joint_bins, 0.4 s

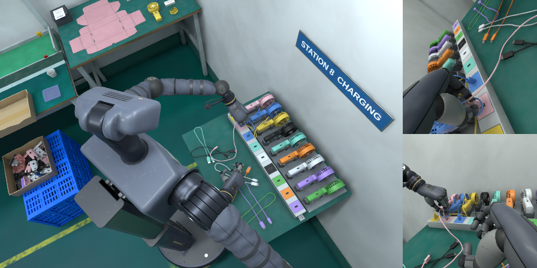R joints -1 56 -81 126 -74 -61 157, 299 -111 118, 48 66 -57, 87 -39 29, 15, tips 18 26 106, 17 68 108, 6 44 74, -10 41 66, -22 39 60. L joints 53 22 -75 73 -88 53 102, 528 3 74, 20 -10 -97, 32 95 -3, 0, tips 15 -38 124, 16 -56 125, 6 -45 63, -10 -43 55, -22 -42 51. Torso joints 813. Base. Camera 19 -386 1224, 26 39 -88, 65 -75 -14

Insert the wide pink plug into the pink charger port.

128 128 128 128 128 128 128 39 128 128 128 128 128 128 128 128 128 128 128 128 128 128 128 128 125 129 123 131 129 125 0 129 128 128 127 127 129 128 128 128 128 128 128 128 128 128 128 128 128 128
